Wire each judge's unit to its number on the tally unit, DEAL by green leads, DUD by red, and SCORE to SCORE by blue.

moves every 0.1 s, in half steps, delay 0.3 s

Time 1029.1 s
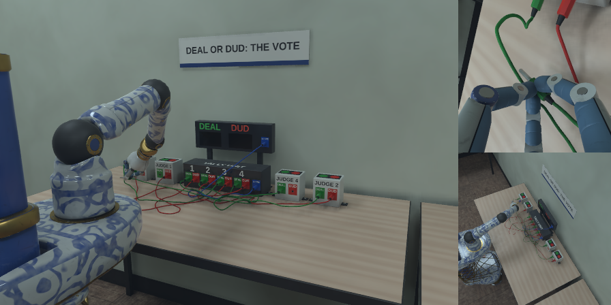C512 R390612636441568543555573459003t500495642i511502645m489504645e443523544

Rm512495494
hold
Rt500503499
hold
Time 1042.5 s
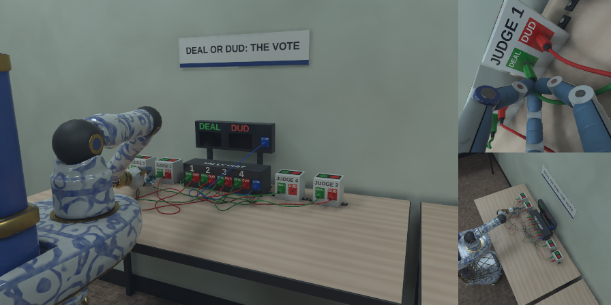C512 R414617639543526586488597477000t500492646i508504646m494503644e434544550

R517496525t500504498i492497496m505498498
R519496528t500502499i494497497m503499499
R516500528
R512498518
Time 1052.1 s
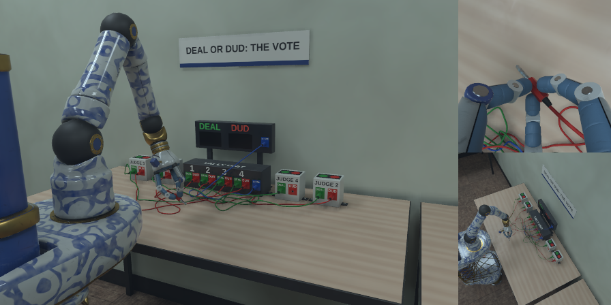C512 R461604543534591475427542554010t500488644i512505644m488504644e430478516

R615500487502478499500i488499494
R613500488501476497500
R610502490499472496500m512500494
R602502493499460496500
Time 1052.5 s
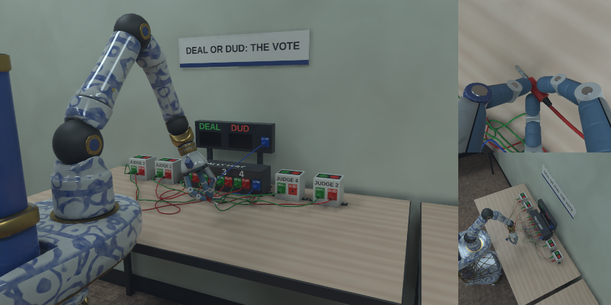C512 R486604540537591480420542542010t500487644i512505644m488504644e440480514

R591502495498448494500
R584502496499440491500
R575500497500440490500
R547500497503460493500
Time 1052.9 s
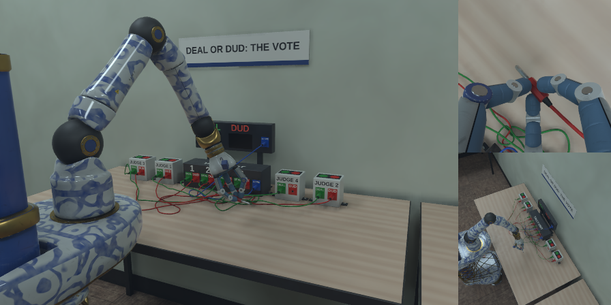C512 R509605538542590489412544520010t500487644i512505644m488505644e450483510

hold
Ri487499494
R501498502499500498500
R501500502m513499494
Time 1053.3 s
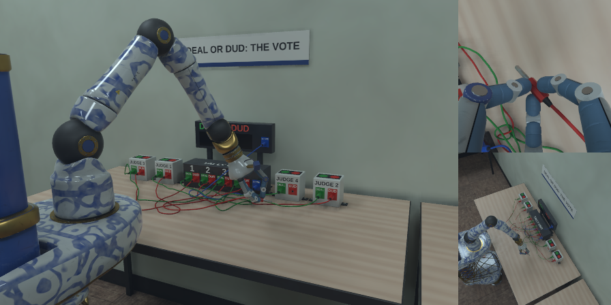C512 R522605538548588505413548490010t500487644i512505644m488505644e453483509

hold
Rt500504498i492497496m508497496
hold
R511500505502492499500t500503498m509497496
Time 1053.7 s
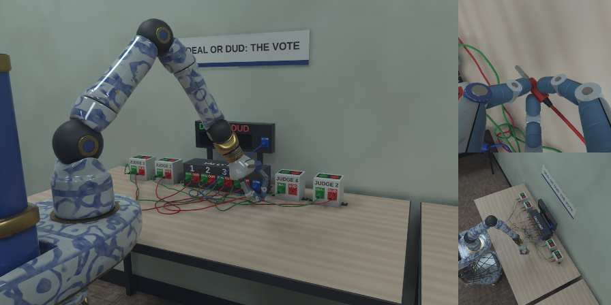C512 R522605538548587505413549490010t500487644i512505644m488505644e452484509

R528500512501478494500t500501499i491498496
R539506514503466493500m510498496e477528559
R547506519502460492500e467544583
R555496528504456488500e481550571
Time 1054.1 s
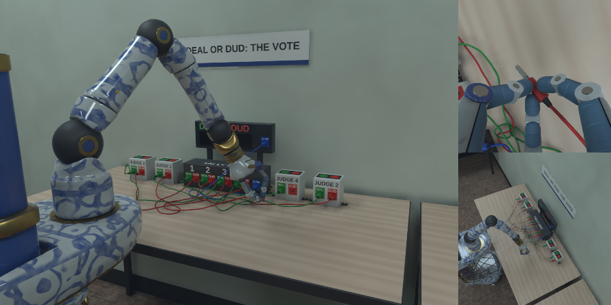C512 R524605539549587508414550486009t500489643i512505644m487504644e452485511

R559498533507452488500m510499495
R563502542508446487500
R557508551508440487500
R545510562511438488500i490498495
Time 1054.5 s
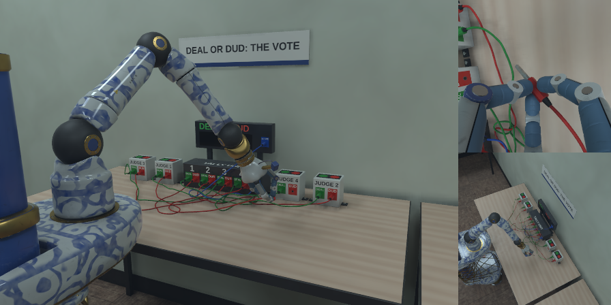C512 R534606545549583525426555463009t500489643i512505644m488504644e450494524

R537516564512440489500t500500501
R534524567512442492500i490499495
R527532561509460496500m511499495
R521534551
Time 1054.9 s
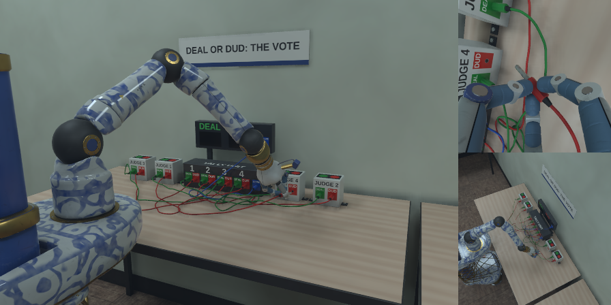C512 R544608557540577550453564439009t500489643i512505644m488504644e461506524

R513522533503496498500
hold
Ri489499495m511500495
R500500500
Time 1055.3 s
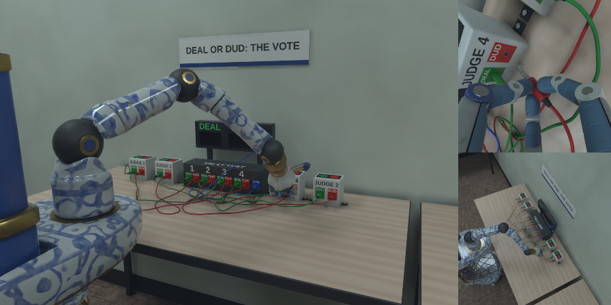C512 R549614570528574561470568433009t500489643i512505644m488504644e469518524

hold
R501500509500500493500
R503500522498498487500
R505502525496498483500
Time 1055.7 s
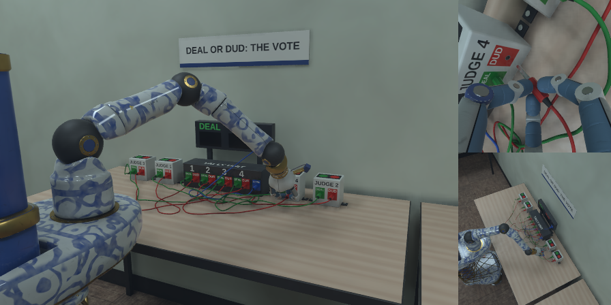C512 R550615571528573562470568433009t500489643i512505644m488505644e469518524

R505500521493500483500t500499500
R507498517494502487500m512499495
R507498517498500494500i489499495
R506500513
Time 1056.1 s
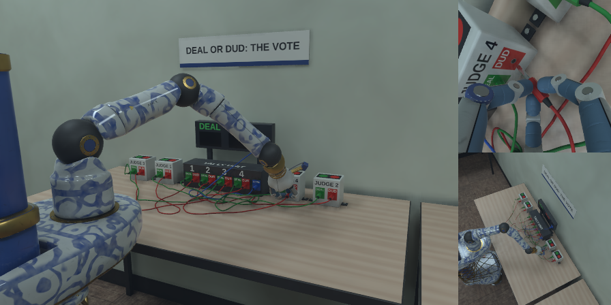C512 R551615575535571561478569432009t500489643i512505644m488505644e466519527

R504500509t500502499i492497496m509497496
R502500506
hold
hold
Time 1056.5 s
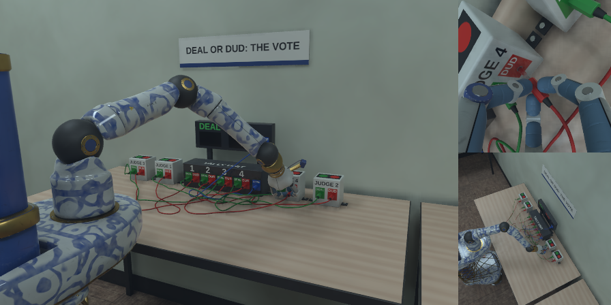C512 R552615578538571560480569430010t500488643i512505644m488505644e466520528

R504498502507500514500
R507498503515500529500t500505497i486495492m514495492
R510500500517500532500t500506496i485493491m516494490
R507500503515500529500i484493491m516493490
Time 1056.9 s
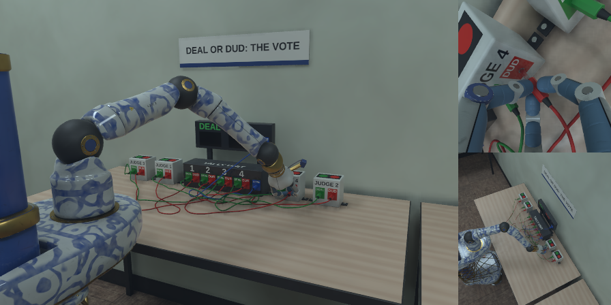C512 R552615579537571560479569431009t500490643i513505644m488504644e467521527

R503500505505500507500t500503498m516493490
R500498507490500482500t500502500i485496492
R497498509484500470500
R498498511485502471500t500501500m516495491
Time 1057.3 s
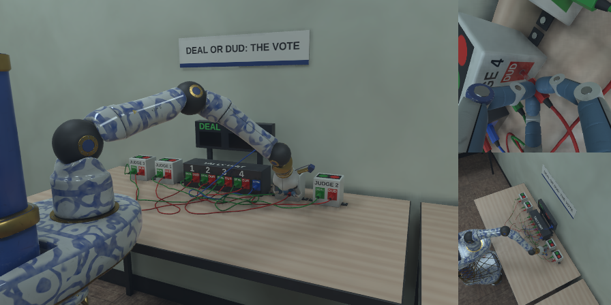C512 R553615579522571567465570438005t500493640i511503642m488504643e473525523

R501500509497500495500m517496491
R506500508509500516500i485495492
R506502505510500515500
hold
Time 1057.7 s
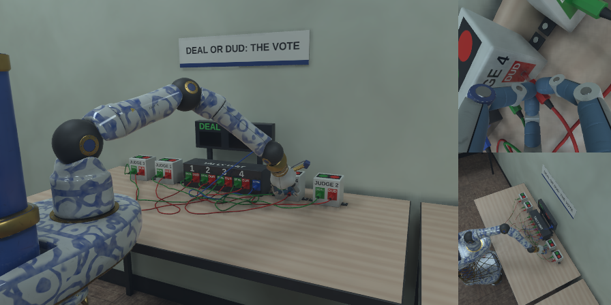C512 R553615580535571560477569432004t500494640i511504643m488503643e468522527

Ri484496491
Rm517497491
Ri488497493m512497493
Ri496499498m505499498
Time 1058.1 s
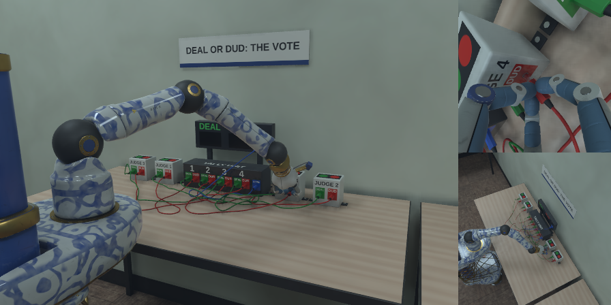C512 R553615580529571564471570435004t500494640i511504643m489503643e470523525

Rt500499500i501500500m499500500
Rt500498500i501501500m499501500
Rt500497500i502501500m498501500
hold
hold
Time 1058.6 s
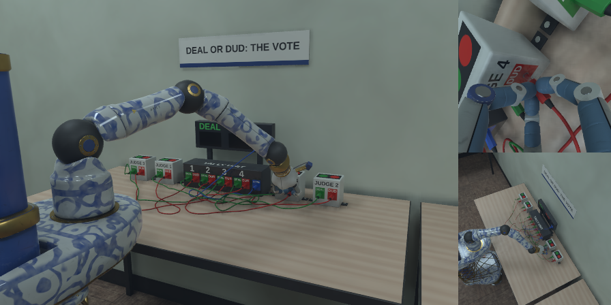C512 R553615580529571564471571435005t500493641i512504643m488503643e470523525

R499500496m499501500
R498500494503500501500
R493504490514500495500
R490508485525502490500
R488508479531502486500t500498501
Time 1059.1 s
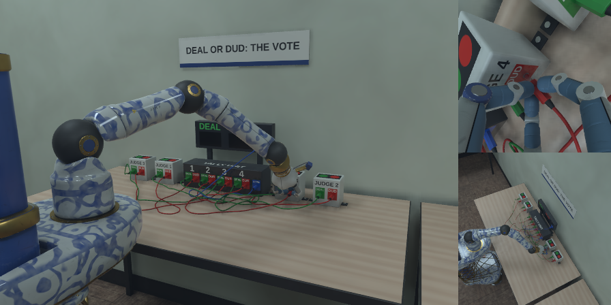C512 R553615580529571564472571435009t500491640i513505643m486504643e471523525

R490508478533502485500i500501501m500501501
R488510479533502485500
R488510479531504486500t500492506i502505504m498505504
R490508482531504486500t500494504i499503501m501503501
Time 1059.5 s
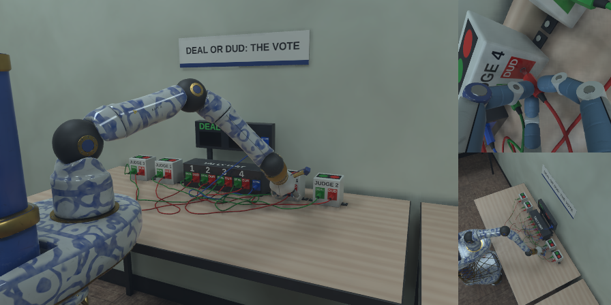C512 R552616577534558574476581447010t500490641i514504643m486504643e473522522

R493506486531502486500t500505498i486494493m514495493
R497504492520500491500t500498501i500501500m500501500
Ri504502502m497502502
Ri508505505m492505505
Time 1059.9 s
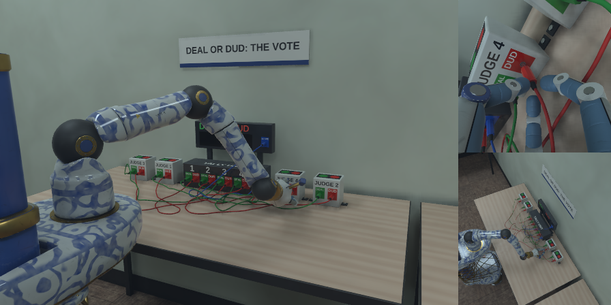C512 R550617573542532585485595471017t500484645i514508645m485508645e478530518

R500500500500500500500t500500501i502501502m498501502
Rt500504501i497498501m503499501
Rm504498500
Rt500505500i496497500m504497500
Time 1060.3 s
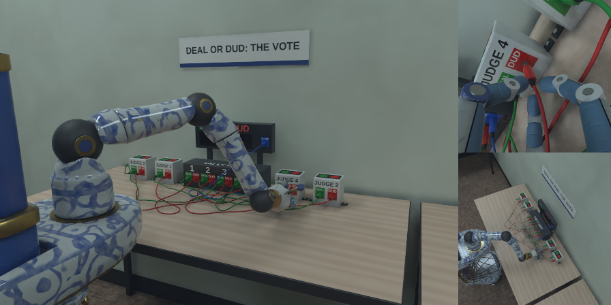C512 R550617572543526586488597477019t500482646i515509646m485509646e479532517

Ri498499500m503498500
Rt500510495i488493493m512493493
Rt500502500i498499500m502499500
Rt500507496i490494494m510495494
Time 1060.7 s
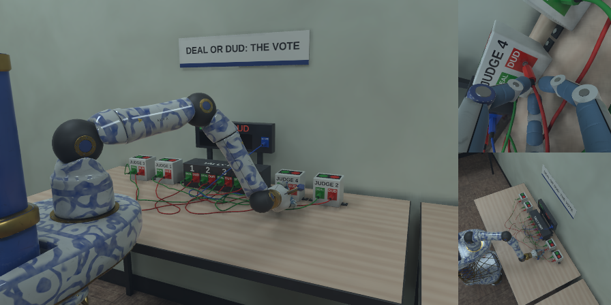C512 R550617572543526586488597477010t500488647i511506647m488507647e479532517

R500498500t500503499i495498498m505498498
R505498511i494497497m505497497
R507496522
R508496526
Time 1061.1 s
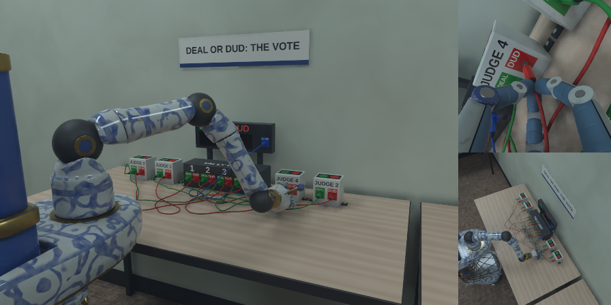C512 R550617572543526586488597477002t500491645i508504646m492504645e479532517

R509496530t500503499
R511496534
R512496535
R507498524
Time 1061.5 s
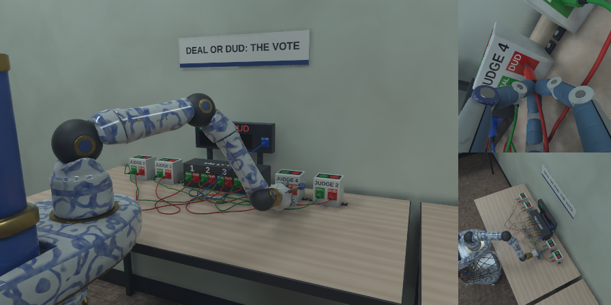C512 R551617575544526586488596477002t500492645i507505645m492505645e478533518

hold
Ri495496498
hold
hold
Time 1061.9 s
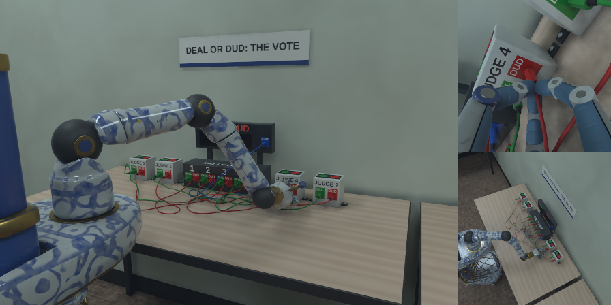C512 R552616577544526586487596477002t500493645i507505645m492505645e478533518

R502500511
R501500502t500502499
R499500498t500498500i499499500m502499500
R497500499t500492501i505503501m495503501
R496500498t500488501i510505501m491505501
R494496492t500495501i505502501m496502501
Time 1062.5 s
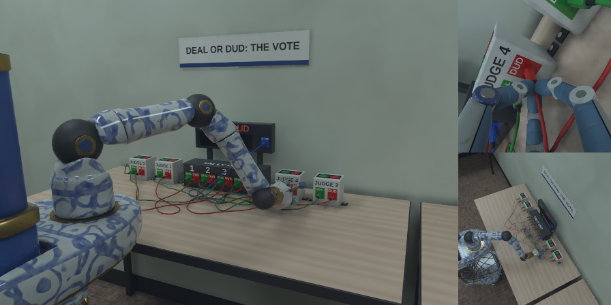C512 R551617576543526586488597477002t500492645i508505645m492505645e478533518

R487480475t500494501i507504501m494503501
R477462453t500491501i509505501m491505501
R463446428495500503500t500486500i513508500m487508500
R453438411491500504500t500487500i511507500m488507500e483406475
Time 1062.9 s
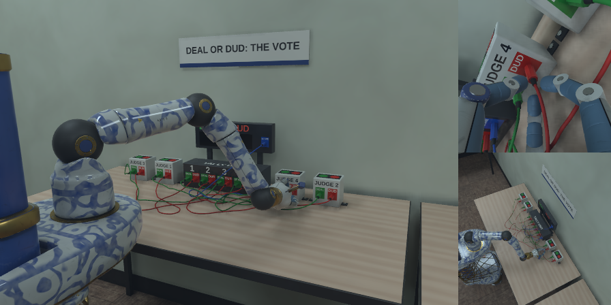C512 R550615573543526586488597477018t500483646i515508646m486508646e478530518

R450434403489500505500
R450436403488498508500i504502500
R458448417490498507500
R470462438493498505500
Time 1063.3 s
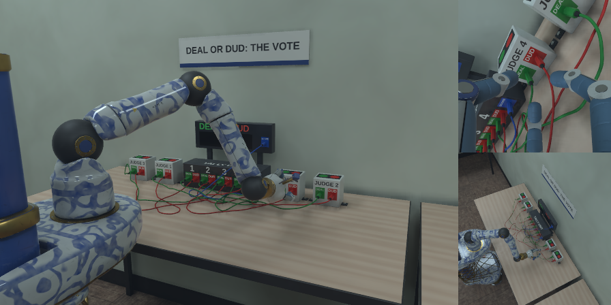C512 R541602555544532584486595472047t500468647i527516646m473516646e474512513

R483480465
hold
R500500500
hold
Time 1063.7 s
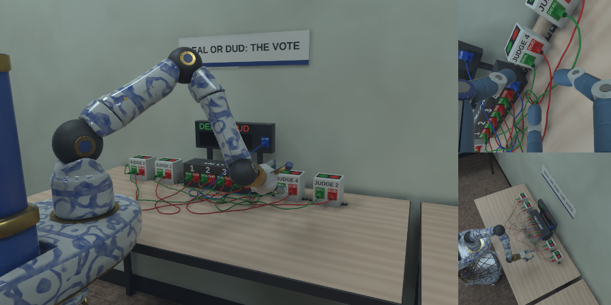C512 R534594542542537583483593467050t500467647i529517646m471517646e471501508

hold
hold
hold
hold
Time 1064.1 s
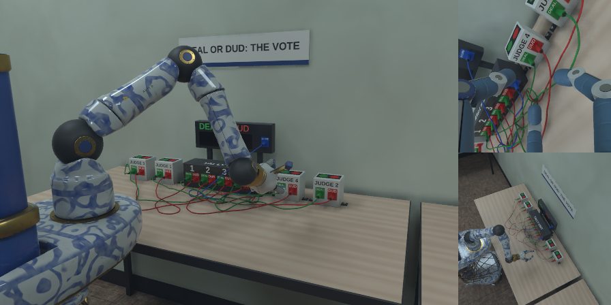C512 R534594542541537583483593467050t500467647i529517646m471517646e471501508

hold
hold
hold
hold
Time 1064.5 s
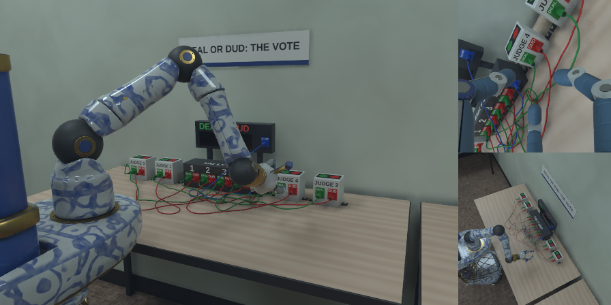C512 R534594542541537583483593467050t500467647i529517646m471517646e471501508

hold
hold
hold
hold
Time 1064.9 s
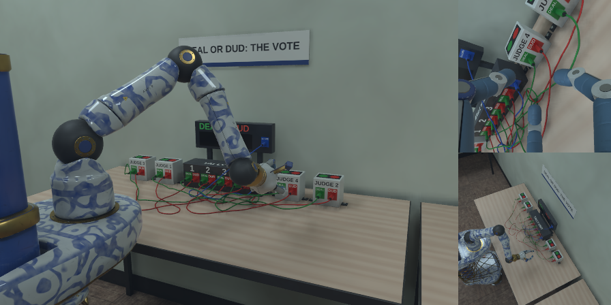C512 R534594542541537583483593467050t500467647i529517646m471517646e471501508

done
